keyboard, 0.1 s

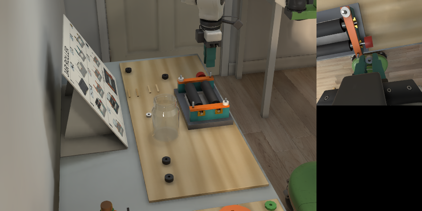R 153 682 1340, 0 100 0, -17 0 99, 17. Base. Camera 796, -1 54 84, 100 3 0

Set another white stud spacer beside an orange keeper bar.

> d1 r4 s7 x8
